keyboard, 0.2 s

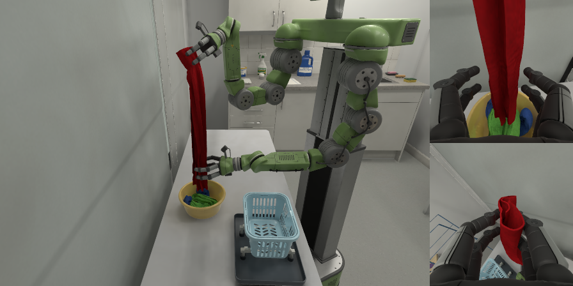R -89 136 945, -60 35 -73, -57 46 68, 0, tips 19 -5 147, 18 9 148, -18 8 148, -18 -7 148. L -76 597 932, -98 18 12, 14 10 98, 76, tips 18 46 146, 18 -46 146, -18 -46 147, -18 47 146. Base. Camera 821, -1 45 89, 100 2 0

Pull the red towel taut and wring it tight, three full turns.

R> r17 L> x1
